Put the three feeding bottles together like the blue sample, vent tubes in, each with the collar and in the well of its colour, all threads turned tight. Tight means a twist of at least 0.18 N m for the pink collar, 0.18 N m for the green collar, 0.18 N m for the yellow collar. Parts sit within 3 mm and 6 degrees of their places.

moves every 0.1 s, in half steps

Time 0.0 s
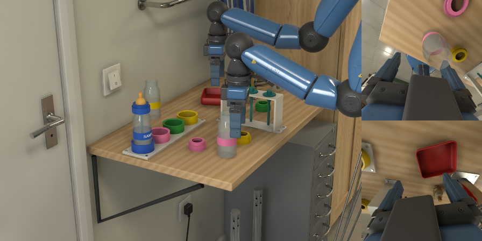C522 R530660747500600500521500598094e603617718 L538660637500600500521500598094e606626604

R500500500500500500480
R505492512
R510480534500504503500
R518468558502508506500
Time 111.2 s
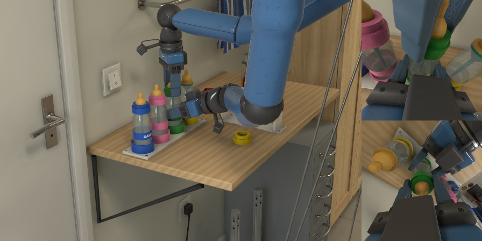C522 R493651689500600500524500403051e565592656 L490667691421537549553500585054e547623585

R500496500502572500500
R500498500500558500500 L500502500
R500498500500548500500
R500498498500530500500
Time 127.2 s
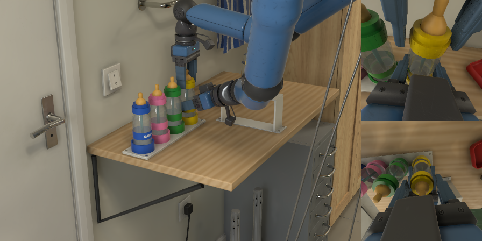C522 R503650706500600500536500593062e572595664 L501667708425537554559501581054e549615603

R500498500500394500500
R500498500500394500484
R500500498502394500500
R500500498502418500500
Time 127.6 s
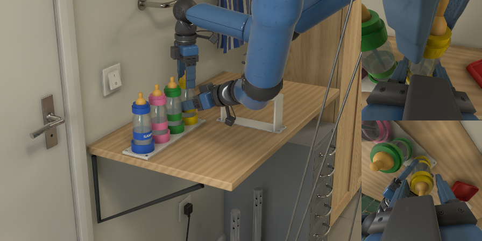C522 R503650706500600500457500590062e572595664 L501667708425537554559501581054e549615603

R500500500500460500500
hold
hold
R500500500500524500500
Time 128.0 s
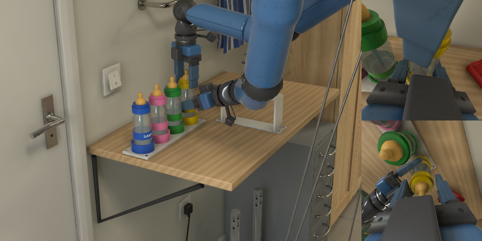C522 R503650706500600500442500581062e571594664 L501667708425537554559501581054e549615603

R500500500500568500500
R500500500500596500500
R500500500500604500500
R500498500500606500495
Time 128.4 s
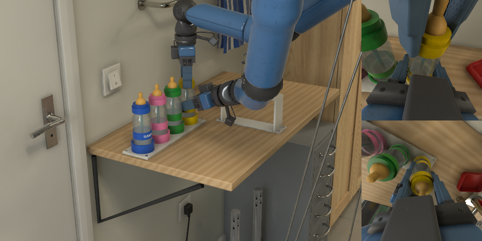C522 R503650706500600500502500600051e571595664 L501667708425537554559501581054e549615603

R500498498500606500500
R500498498500606500500
R500498498500608500500
R500498500498608500500
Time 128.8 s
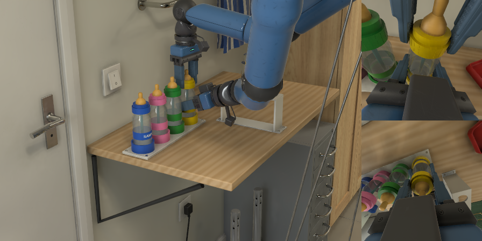C522 R503650706500600501574499567051e571595664 L501667708425537554559500581054e549615602

R500498500498606500500
R500498498500606500500
R500498498500606500500
R500498498500606500500
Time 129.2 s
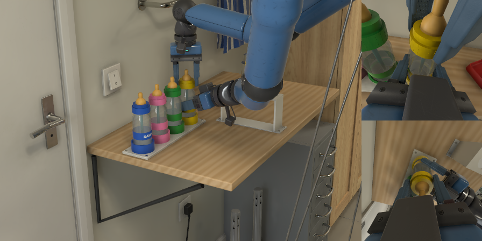C522 R503650706500600500600500493051e571594664 L501667708425537554559500581054e549615602

R500498498500606500500
R500498498500606500500
R500496500500606502500
R500496500500606502500
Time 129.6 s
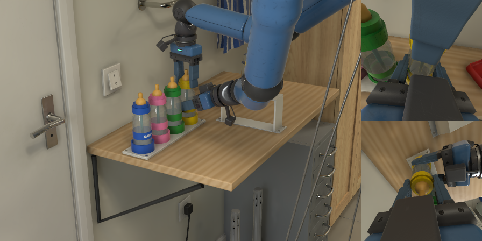C522 R504650706500600500564500423051e571594664 L501667708425537554559500581054e549615602

R500498500500606500500
R498498500500596500500 L500500500
R498496500500580500500
R500496500500564500500
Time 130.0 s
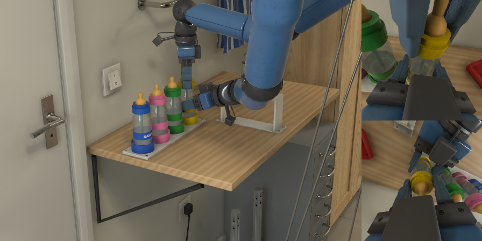C522 R503650706500600500498500400051e571594664 L501667708425537554559501581054e549615602

R500498498500554500500
R502498499500540500500
R502498499
hold
